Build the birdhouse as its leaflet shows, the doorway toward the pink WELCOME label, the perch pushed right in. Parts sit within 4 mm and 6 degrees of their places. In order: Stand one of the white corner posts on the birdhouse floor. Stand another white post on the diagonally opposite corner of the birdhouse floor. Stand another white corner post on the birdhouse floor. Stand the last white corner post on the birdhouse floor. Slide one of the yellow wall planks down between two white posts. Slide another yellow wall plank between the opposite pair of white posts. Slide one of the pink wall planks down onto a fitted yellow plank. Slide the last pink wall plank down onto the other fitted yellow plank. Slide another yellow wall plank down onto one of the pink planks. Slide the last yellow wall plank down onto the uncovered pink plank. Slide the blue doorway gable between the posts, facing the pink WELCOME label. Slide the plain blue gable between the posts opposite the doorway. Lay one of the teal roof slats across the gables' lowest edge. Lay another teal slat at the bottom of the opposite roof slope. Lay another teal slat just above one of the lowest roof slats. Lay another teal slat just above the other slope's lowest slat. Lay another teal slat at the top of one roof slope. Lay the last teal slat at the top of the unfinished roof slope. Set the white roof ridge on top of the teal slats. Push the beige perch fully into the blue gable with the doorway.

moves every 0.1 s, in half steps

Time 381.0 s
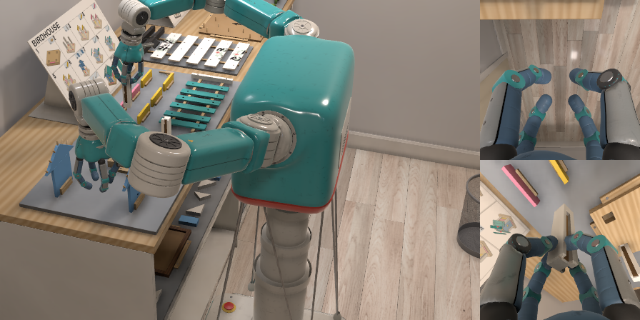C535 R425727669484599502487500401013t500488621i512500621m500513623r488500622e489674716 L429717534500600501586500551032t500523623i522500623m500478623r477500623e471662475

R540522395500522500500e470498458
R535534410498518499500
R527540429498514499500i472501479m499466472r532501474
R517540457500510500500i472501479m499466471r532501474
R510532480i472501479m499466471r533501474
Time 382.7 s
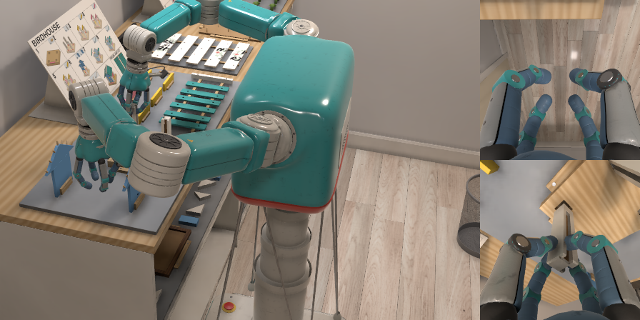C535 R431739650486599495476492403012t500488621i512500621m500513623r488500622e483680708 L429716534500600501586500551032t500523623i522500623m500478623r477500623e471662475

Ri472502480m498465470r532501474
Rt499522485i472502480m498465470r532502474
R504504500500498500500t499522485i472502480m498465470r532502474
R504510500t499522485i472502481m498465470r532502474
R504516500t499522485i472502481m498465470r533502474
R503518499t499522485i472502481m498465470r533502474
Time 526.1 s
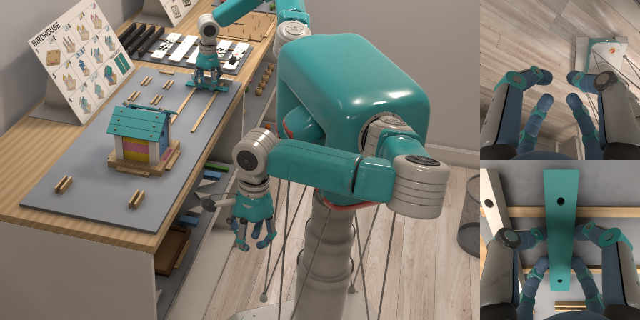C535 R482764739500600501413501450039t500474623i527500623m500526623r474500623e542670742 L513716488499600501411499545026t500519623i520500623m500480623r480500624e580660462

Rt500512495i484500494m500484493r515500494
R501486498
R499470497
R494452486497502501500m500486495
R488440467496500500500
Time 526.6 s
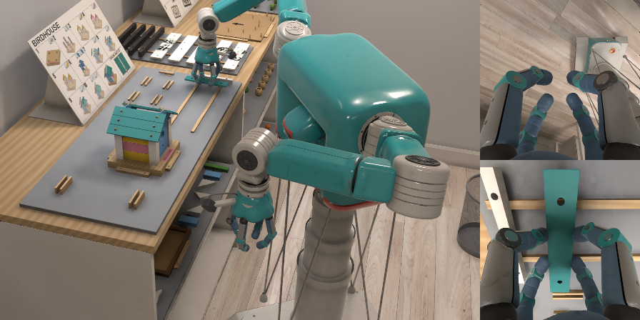C535 R481757737500600499413500451036t500476623i526500623m500525623r475500623e544670742 L513716488499600501411499545026t500519623i520500623m500480623r480500624e580660462

R476432441493500501500
R467430418489500504500
R461434404487500504500
R460440401486500502500e462504501
R459444399486500502500
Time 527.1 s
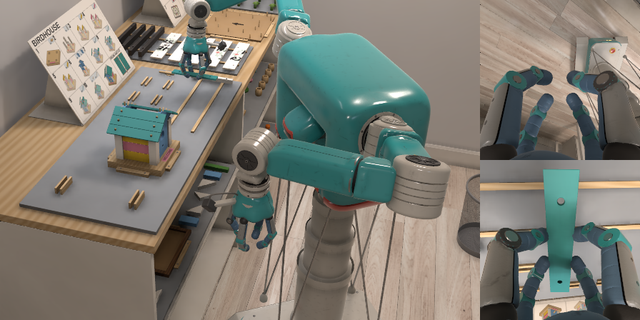C535 R471740714498599489413493451036t500476623i526500623m500525623r475500623e540670742 L513716488499600501411499545026t500519623i520500623m500480623r480500624e580660462

R459448399487500504500
R459452396487500504500
R457454395487500504500
R458456393485498503500
R458460393485498503500
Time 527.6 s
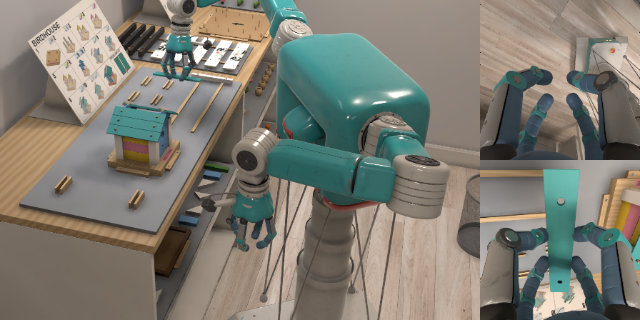C535 R460729685495597477414484452036t500476623i526500623m500525623r475500623e524667738 L513716488499600501411499545026t500519623i520500623m500480623r480500624e580660462

R456462392487500504500
R457466391487500504500
R459470392487500504500
R459474392487500504500
R461486400487500504500e433484450
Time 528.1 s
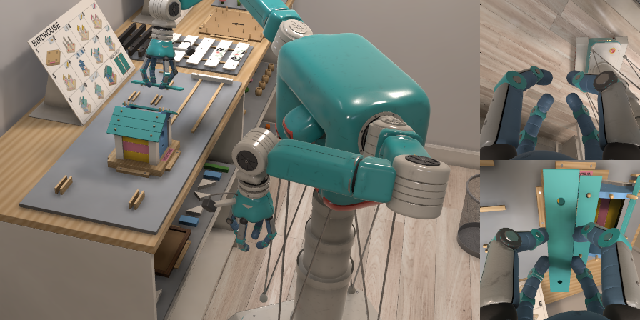C535 R448721656491594466415475454036t500476623i526500623m500525623r475500623e503663728 L513716488499600501411499545026t500519623i520500623m500480623r480500624e580660462

R467498411489500504500e440486450
R477508435492500503500
R485516459
R492512480
R499506493
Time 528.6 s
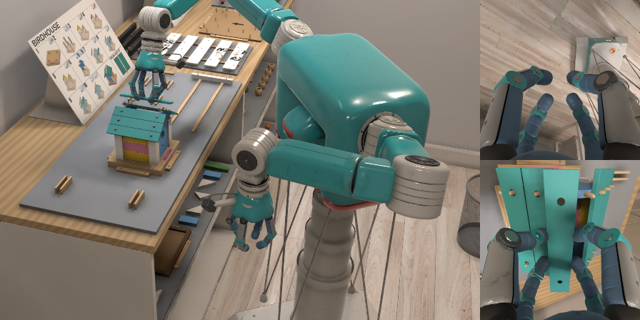C535 R443724643490592462415472455036t500476623i526500623m500525623r475500623e492662719 L513716488499600501411499545026t500519623i520500623m500480623r480500624e580660462

hold
hold
hold
hold
R501500498
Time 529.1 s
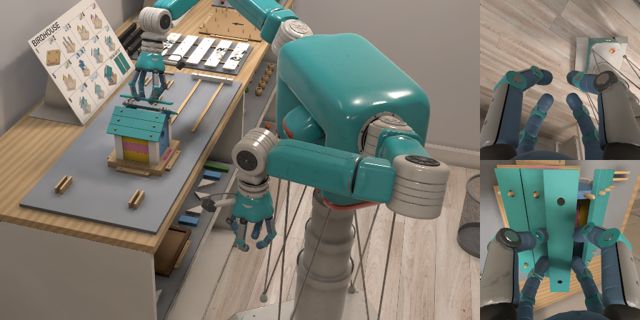C535 R443725642490592461415472455036t500476623i526500623m500525623r475500623e492662719 L513716488499600501411499545026t500519623i520500623m500480623r480500624e580660462

R502504496
R500508496500498500500m501486495
R500508496m501486495
R499508493m501486495
R499506493m501486495
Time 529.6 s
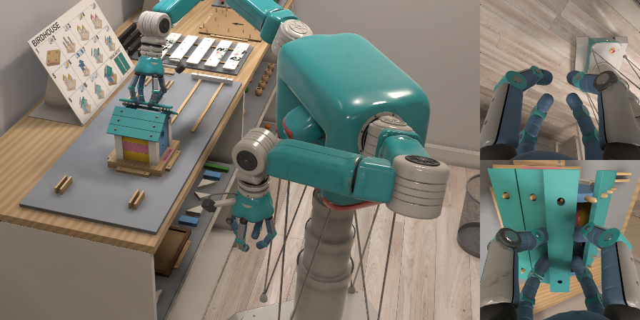C535 R442727641491592461415472455036t500476623i526500623m500525623r475500623e491663718 L513716488499600501411499545026t500519623i520500623m500480623r480500624e580660462

R500504496m501486495
Rm502486495
Rm502486495
Rm502486495
Rt500507497i489500496m501489496r510500496
Rt500503499i496500499m500496499r503500499
Rt500499500i501500500m500501500r499500500
Rt500498500i502500500m500502500r498500500
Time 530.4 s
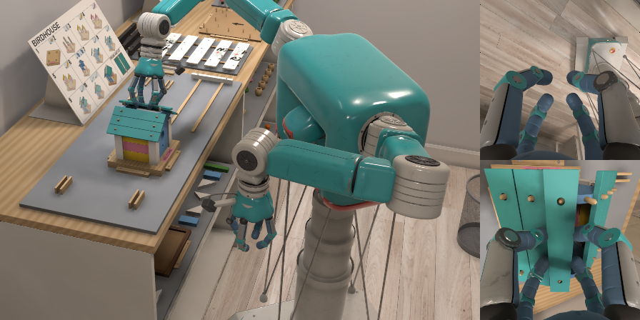C535 R442728640490592461415472455039t500474623i527500623m500527623r474500623e490663717 L513716488499600501411499545026t500519623i520500623m500480623r480500624e580660462

Rt500497500i503500500m500503500r497500500
Rt500497500i503500500m500503500r497500500
hold
Ri501500500m500501500
R502496501t500499500
hold
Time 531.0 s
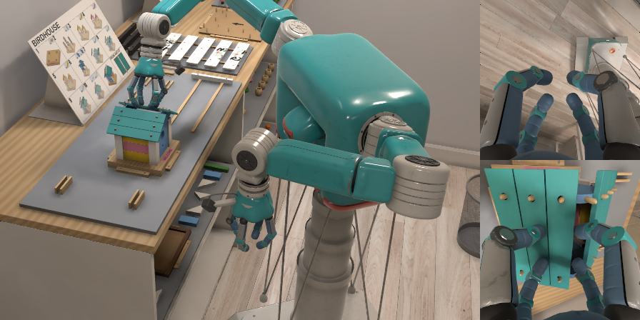C535 R442728641491592461415472455046t500471623i530500623m500530623r471500623e490663717 L513716488499600501411499545026t500519623i520500623m500480623r480500624e580660462

Rt500499500r499500500
hold
hold
R502490505
R503482508
R501480498
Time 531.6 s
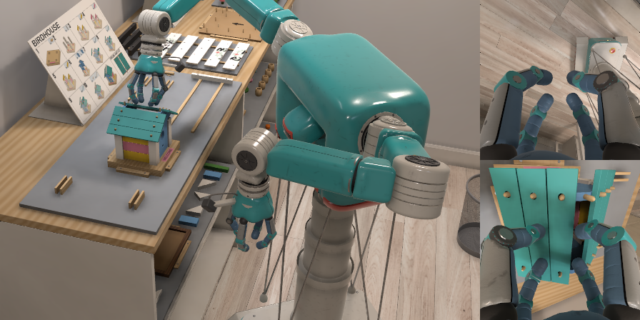C535 R442726641490592461415472455047t500470623i530500623m500530623r470500623e491662718 L513716488499600501411499545026t500519623i520500623m500480623r480500624e580660462

R498482486
R497488480
R496494482
R497502487
R498506490
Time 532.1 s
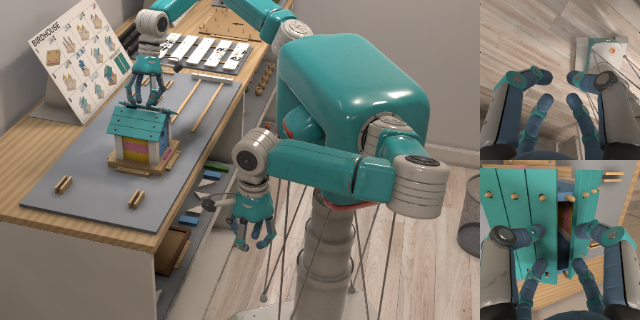C535 R441725637491592461415472455047t500470623i530500623m500530623r470500623e489662715 L513716488499600501411499545026t500519623i520500623m500480623r480500624e580660462

R500506496
hold
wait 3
Rr499500501
R502496501t500504500i496500500m500496500r503500501
R504486511t500503499i496500499m500496499r503500500
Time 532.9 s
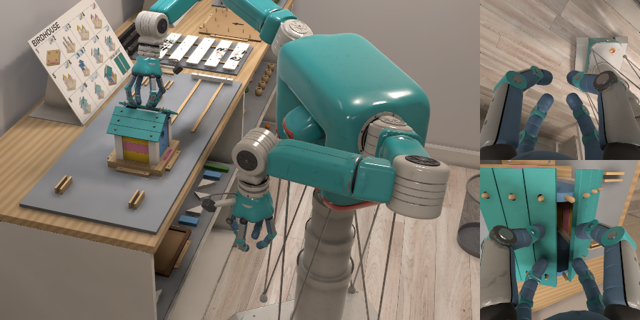C535 R441725637490592461415472455045t500471623i530500623m500529623r470500623e488662715 L513716488499600501411499545026t500519623i520500623m500480623r480500624e580660462

R508474524t500507498i490500497m500490497r509500497
R518468549503500499500t500511496i484500494m500484494r516500494
R528470573505500498500t500511496i485500494m500485494r515500494
R537482595508500497500t500498502i502500502m500502502r498500502
R543494609510500498500t500493504i510500505m500511505r490500505
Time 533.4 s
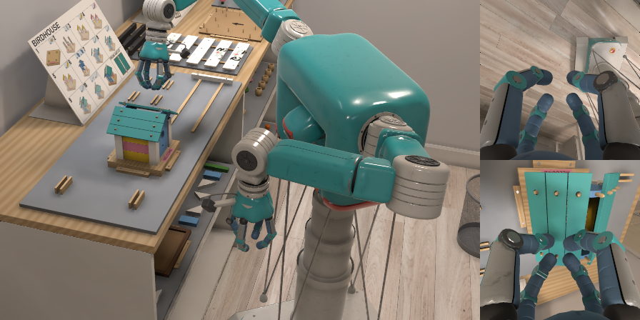C535 R447719652491593465415475454019t500482620i515500618m500514618r485500619e499662725 L513716488499600501411499545026t500519623i520500623m500480623r480500624e580660462

R545502615511500496500t500492503
R544508617513500497500r494500502
R544512617513500496500t500499500r498500500
R545516615513500496500m500501500
R545520615513500496500e581520530
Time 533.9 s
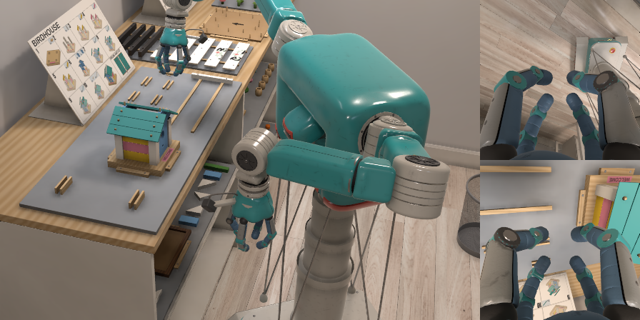C535 R457722680494596474414481452038t500474623i525500623m500526623r474500623e521666737 L513716488499600501411499545026t500519623i520500623m500480623r480500624e580660462

R545522615513500497500e579524525
R545524615513500497500
R545528615513502496500
R543532614513502496500
R542534611513500497500e556514504
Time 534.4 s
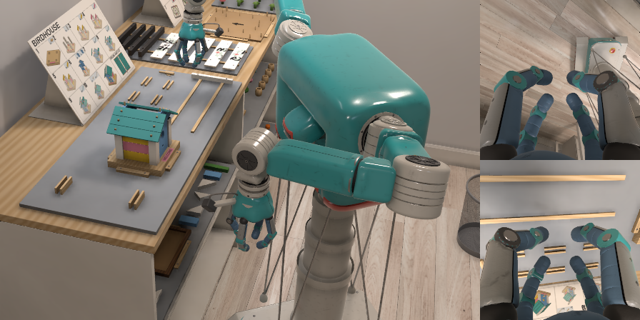C535 R471730714497599486414490451038t500474623i525500623m500526623r474500623e541671742 L513716488499600501411499545026t500519623i520500623m500480623r480500624e580660462

R543538609513500497500
R542542607513500497500
R540550606513500496500
R539556600511500496500
R532560583510500498500e513508500
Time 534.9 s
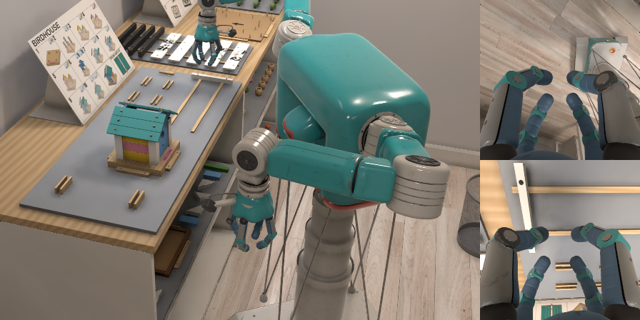C535 R482743743500600496414498450038t500474623i525500623m500526623r474500623e552672742 L513716488499600501411499545026t500519623i520500623m500480623r480500624e580660462

R525560562508500497500e500502500
R517552538e485488499
R509540518503502499500
R502520505
hold
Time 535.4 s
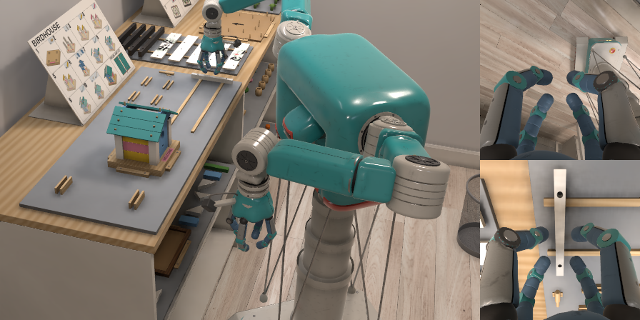C535 R486755752501600500413501450038t500474623i525500623m500526623r474500623e550671742 L513716488499600501411499545026t500519623i520500623m500480623r480500624e580660462

hold
hold
hold
R502512501i499500500m500499500
R500526500t500504499i494500498m500494498r506500498e487494500
R500532500502498501500t500502500i499500500m500498500r502500500e476488499
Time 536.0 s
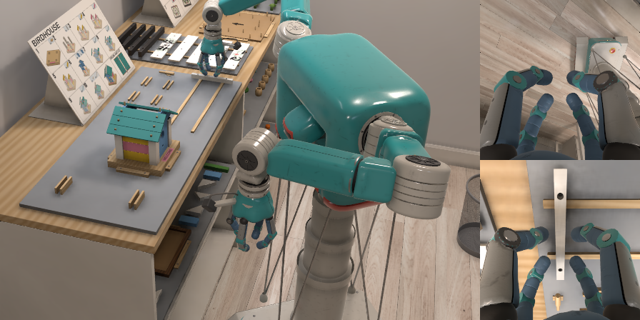C535 R486758752501600500413501450036t500475623i524500623m500525623r475500623e548671742 L513716488499600501411499545026t500519623i520500623m500480623r480500624e580660462

R500528500t500504498i494500498m500494498r506500498e476490499
R501516498500500500500t500500501i501500501m500501501r499500501
hold
R502500501t500498501i503500501
Rt500499500
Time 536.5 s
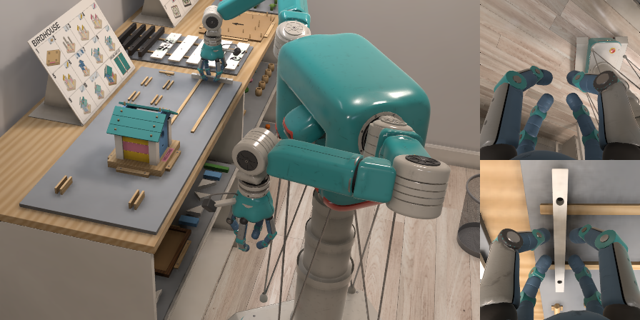C535 R486762752501600501413501450033t500476623i523500623m500523623r477500623e545669742 L513716488499600501411499545026t500519623i520500623m500480623r480500624e580660462

Rt500505500i496500500m500496500r504500500
Ri495500500m500495500
Rt500505500i495500500m500495500r505500500
Rt500506500i495500500m500495500r505500500
Rt500506500i495500500m500495500r505500500
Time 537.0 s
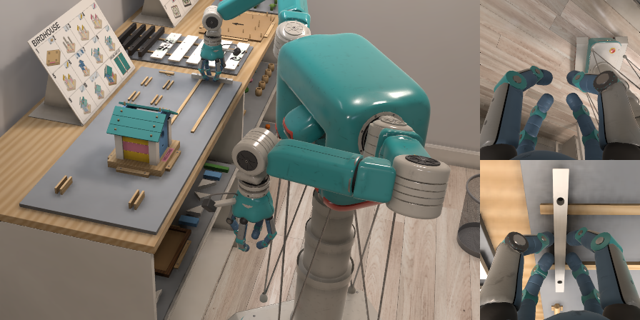C535 R486762752501600501414501450021t500483624i518500623m500518623r482500623e545669742 L513716488499600501411499545026t500519623i520500623m500480623r480500624e580660462

Rt500506500i495500500m500495500r505500500
Rt500500499i499500500m500499500r505500500
Rt500504498i494500497m500494497r505500498
Rt500510495i486500493m500487493r512500494
Rt500515492i480500489m500480489r518500489
R500494500t500515492i480500489m500480489r518500489
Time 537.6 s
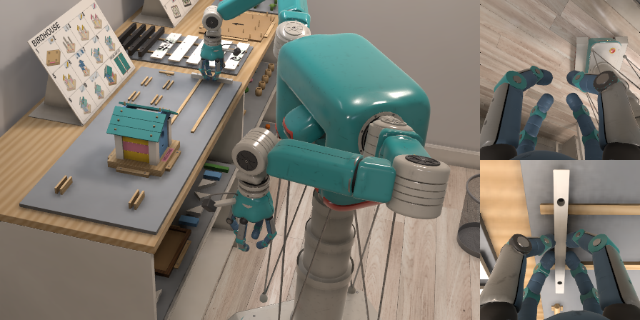C535 R486762752501600501413501450016t500486623i515500623m500515623r486500623e545670742 L513716488499600501411499545026t500519623i520500623m500480623r480500624e580660462

R500482500
R500466496t500513493
R496446482
R488432462
R477426439
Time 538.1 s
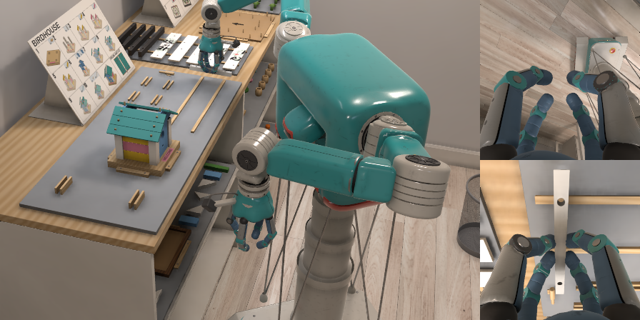C535 R485754750501600501413501450014t500487623i515500623m500514623r486500622e549668741 L513716488499600501411499545026t500519623i520500623m500480623r480500624e580660462

R470428418
R465434406e481500502
R462440398e465504502
R462446398
R461450395
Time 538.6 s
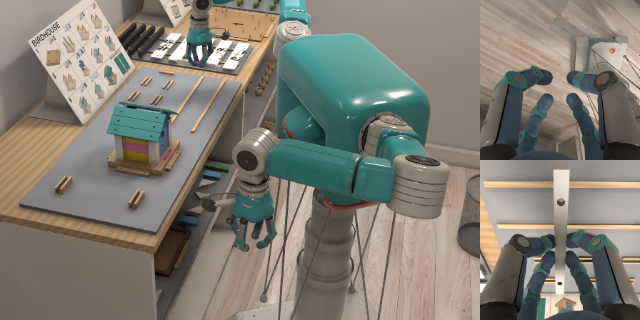C535 R475735723501600501414501450014t500487623i515500623m500514623r486500622e542667741 L513716488499600501411499545026t500519623i520500623m500480623r480500624e580660462

R461454395
R460456392
R460458392
R461462391
R460464392
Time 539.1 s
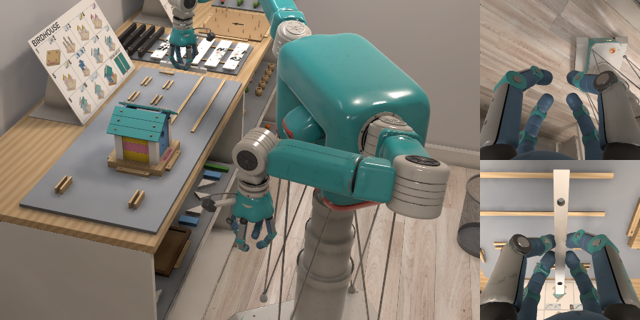C535 R464724695501600501414501450014t500487623i515500623m500514623r486500622e521665737 L513716488499600501411499545026t500519623i520500623m500480623r480500624e580660462

R459464392
R460468390
R460470390e408484438
R460472390
R459474387
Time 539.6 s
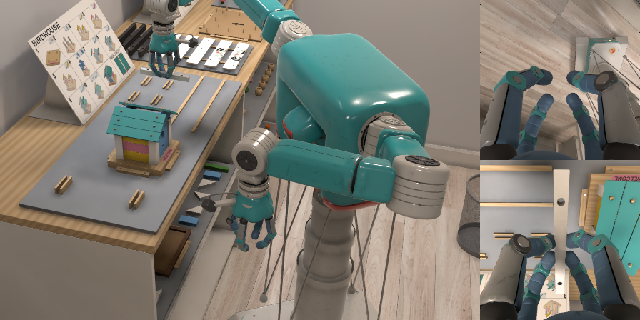C535 R453717668501600501413501450014t500487623i515500623m500514623r486500622e495662722 L513716488499600501411499545026t500519623i520500623m500480623r480500624e580660462

R460480385
R460486390
R465496401
R471506420e457498429
R482516448
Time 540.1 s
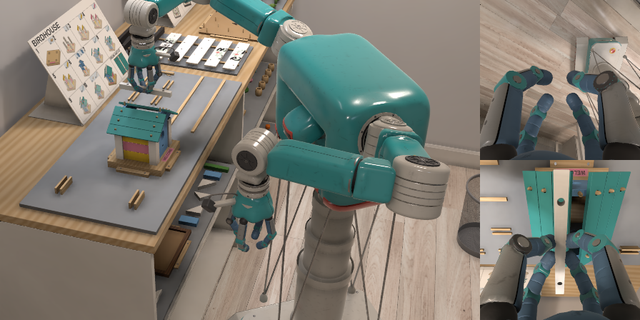C535 R442715638501600501414502450014t500487623i515500623m500514623r486500622e478661699 L513716488499600501411499545026t500519623i520500623m500480623r480500624e580660462

R489522472m501482490
R498516490
R501504498
hold
Rm501482490
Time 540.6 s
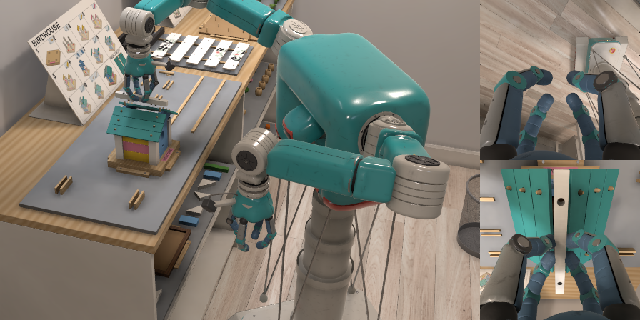C535 R440719634501600501413501450014t500487623i515500623m500514623r486500622e476662696 L513716488499600501411499545026t500519623i520500623m500480623r480500624e580660462

Rm501482490
Ri481499489m501482490
R502500501m501482490
R502508501498498499500i481499489m501482490
R502512501i481499489m501482490
R502512501499500497500i481499489m501482490
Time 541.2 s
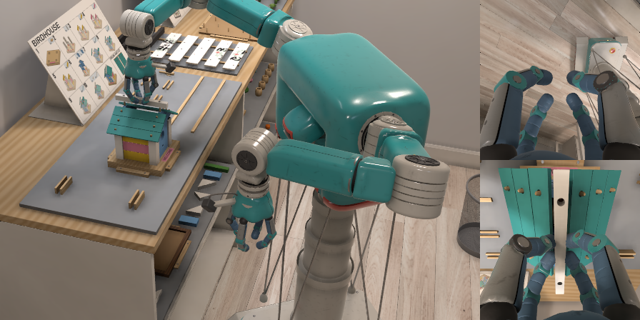C535 R440721634501600500414501449014t500487623i515500623m500514623r486500622e476663696 L513716488499600501411499545026t500519623i520500623m500480623r480500624e580660462

R502510501i481499489m502482490
R502510501500500500500i481499489m502482490
R502512501i481499489m502482490
R502514501i481499489m502482490
R502510501i481499489m502482490
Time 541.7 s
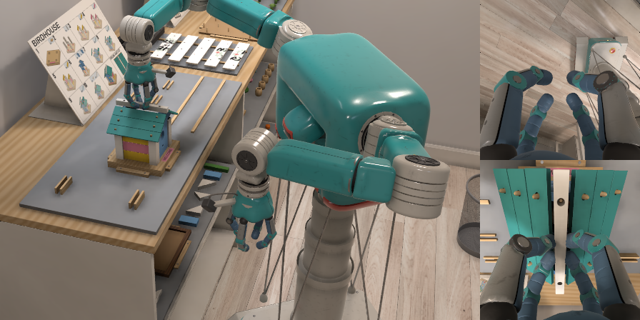C535 R440724634502600500414502449014t500487623i515500623m500514623r486500622e475665696 L513716488499600501411499545026t500519623i520500623m500480623r480500624e580660462

Ri481499489m502482490
Ri481499489m502482490r517499491
Ri481499489m502482490r517499491
Ri481499489m502482490r517499491
Ri482499489m502483490r516499491
Rt500506497i491500496m501491496r508500496
Rt500499500i500500501m500500501r500500501
Rt500498500i502500500m500502500r498500500
Rt500497500i503500500m500503500r497500500
Rt500497500i503500499m500503499r497500499
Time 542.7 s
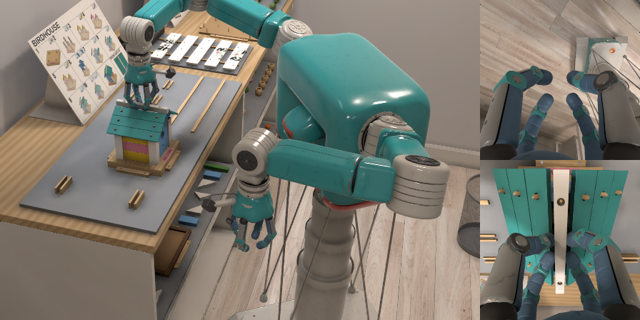C535 R440725634502600500414502449020t500484623i517500623m500517623r484500623e475665697 L513716488499600501411499545026t500519623i520500623m500480623r480500624e580660462

Rt500494500i505500500m500505500r494500500
Rt500494500i506500500m500506500r494500500
Rt500494500i504500500r496500500
Rt500498500i502500500
Rm500503501r500500501
Rt500501500
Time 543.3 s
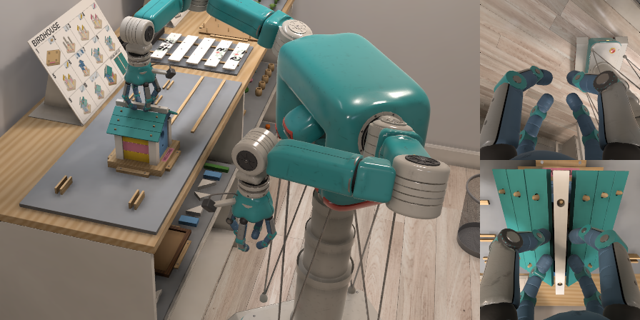C535 R440725634502600500414502449032t500477623i522500623m500523623r479500623e475665697 L513716488499600501411499545026t500519623i520500623m500480623r480500624e580660462

Rt500501500i499500500
hold
Rm500499500r499500500
hold
R502488501
R501474503
R503462521m500498500
R505462552m500499500
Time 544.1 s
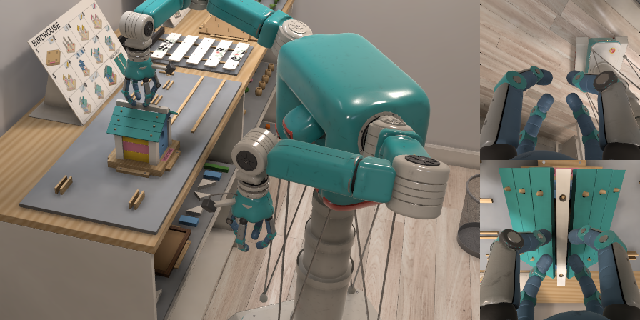C535 R440721636502600500414502449031t500478623i521500623m500523623r478500623e476664698 L513716488499600501411499545026t500519623i520500623m500480623r480500624e580660462

R506472586
R507486609e551494575
R508500621
R507506623
R506512622
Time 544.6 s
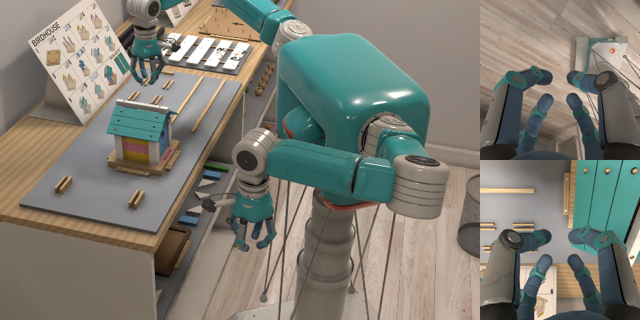C535 R442718663502600499414501449031t500478623i521500623m500522623r478500623e490663717 L513716488499600501411499545026t500519623i520500623m500480623r480500624e580660462

R507516623
R506520620
R506522620
R506524622
R506526620502500501500
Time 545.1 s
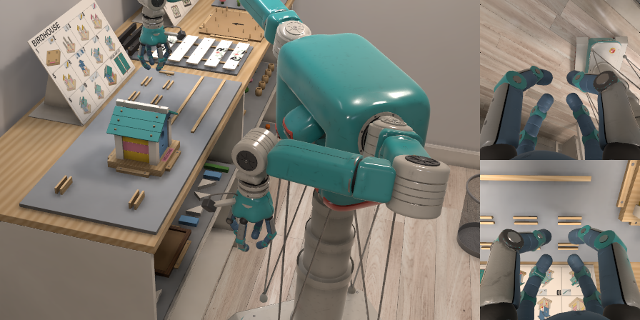C535 R443723693502600499414502449031t500478623i521500623m500522623r478500623e506666731 L513716488499600501411499545026t500519623i520500623m500480623r480500624e580660462

R506528620
R507530618
R506534615
R506536615
R506540617501502503500
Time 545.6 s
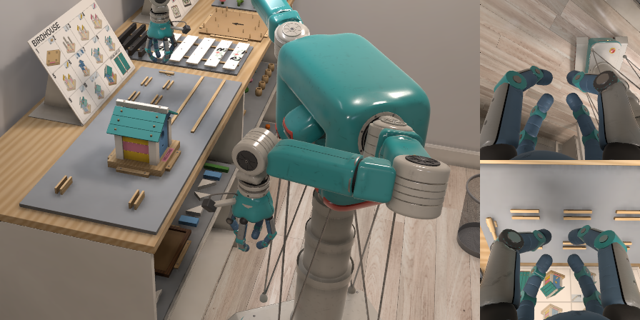C535 R445733728502600500414502449031t500478623i521500623m500522623r478500623e515667736 L513716488499600501411499545026t500519623i520500623m500480623r480500624e580660462

R505542615
R506548613
R507554606
R505560592
R505562574
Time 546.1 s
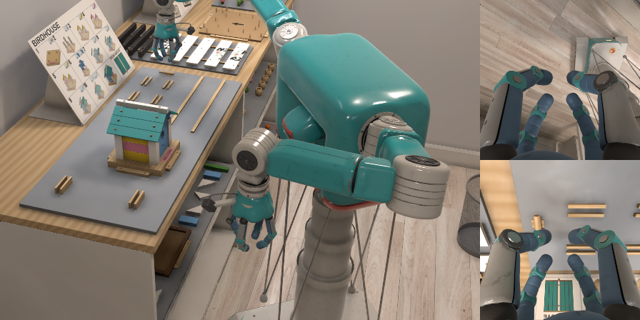C535 R447747757501600500413501450031t500478623i521500623m500522623r478500623e512671735 L513716488499600501411499545026t500519623i520500623m500480623r480500624e580660462

R502554548e467522490
R503542526e473514491
R499524511
hold
R502500501
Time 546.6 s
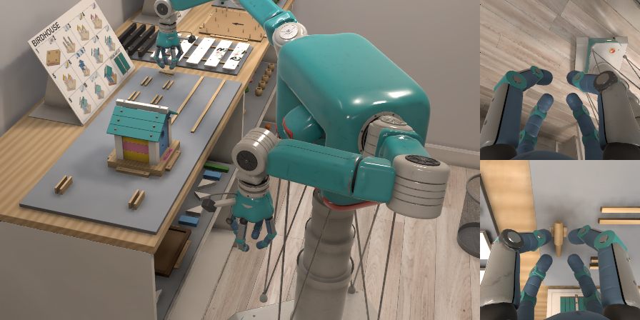C535 R447757764501600500414501450031t500478623i521500623m500522623r478500623e506675734 L513716488499600501411499545026t500519623i520500623m500480623r480500624e580660462

hold
hold
R502506501
R504520502
R504530502
R502532501
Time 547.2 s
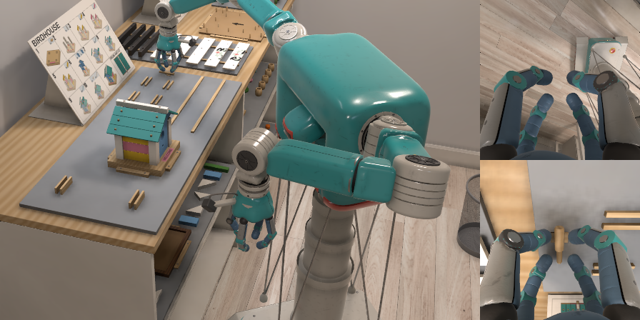C535 R448761764501600500414501450031t500478623i521500623m500522623r478500623e505677733 L513716488499600501411499545026t500519623i520500623m500480623r480500624e580660462

R500524500
R500510500
hold
hold
Rm500499500r501500500
Rt500505500i496500500m500495500r505500500
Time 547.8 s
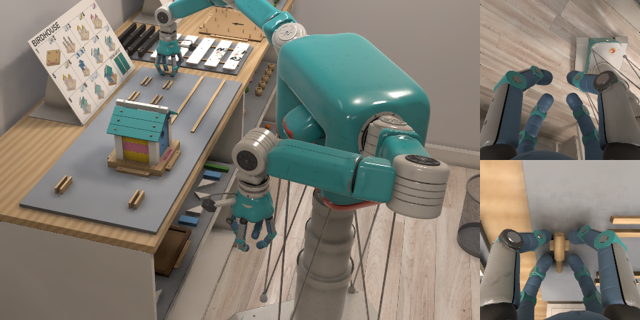C535 R447765764501600500414501450030t500478623i521500623m500522623r478500623e504678733 L513716488499600501411499545026t500519623i520500623m500480623r480500624e580660462

hold
Rt500505500i496500500m500494500r505500500
Rt500505500i495500500m500494500r505500500
Rt500505500m500494500r505500500
Rt500505500i495500500m500498499r503500500
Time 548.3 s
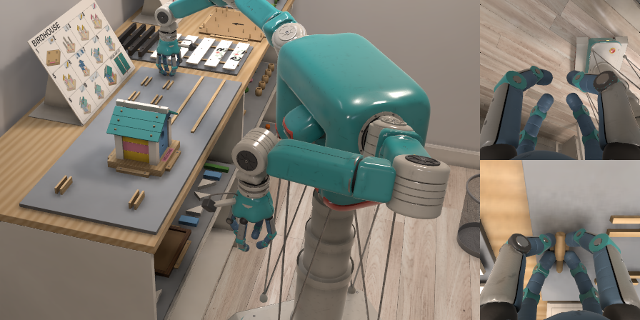C535 R447765764501600500413501450017t500485624i516500624m500515624r484500624e504678733 L513716488499600501411499545026t500519623i520500623m500480623r480500624e580660462

Rt500502499i496500498m500495497r505500498
Rt500505496i491500495m500489494r509500495
Rt500509494i487500492m500485492r514500492
Ri488500494m500487493
R502490501t500507497m500488494
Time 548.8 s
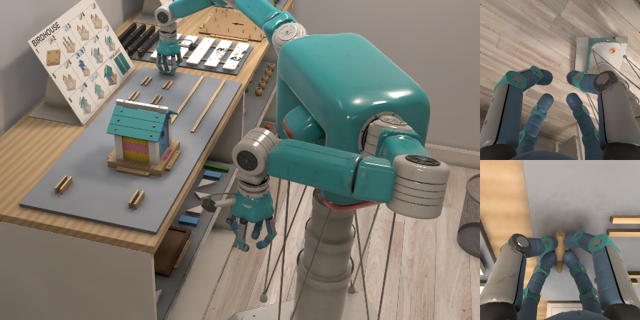C535 R447764764501600500413501450012t500488622i515500622m500513622r486500623e504678733 L513716488499600501411499545026t500519623i520500623m500480623r480500624e580660462

R502474501i488500494m500488494
R498458486
R496446464
R491446435
R488454409
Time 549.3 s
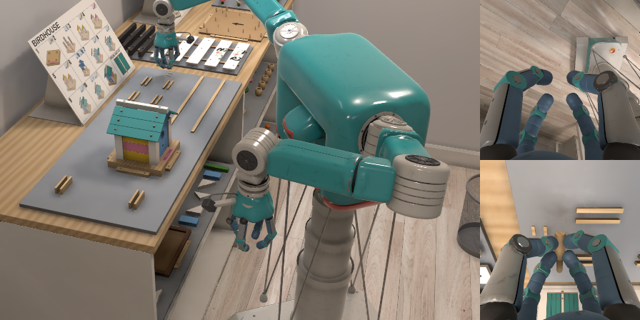C535 R446753754501600500413501450011t500488622i514500622m500513622r486500622e509673734 L513716488499600501411499545026t500519623i520500623m500480623r480500624e580660462

R484464391
R482474385
R483484384
R483490384
R485494385
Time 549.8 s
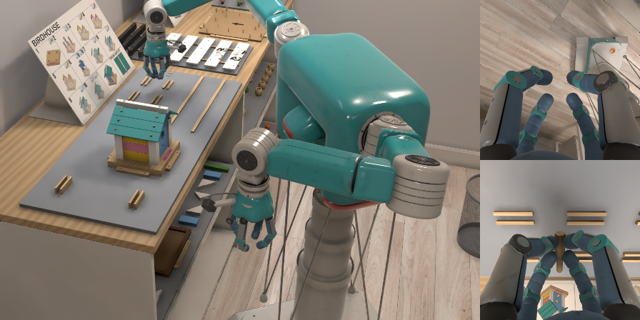C535 R441749726501600501413501450011t500488622i514500622m500513622r486500622e508670733 L513716488499600501411499545026t500519623i520500623m500480623r480500624e580660462

R483500384
R483508384e452502471
R483514384e447504467
R485522401e448508465
R490534419
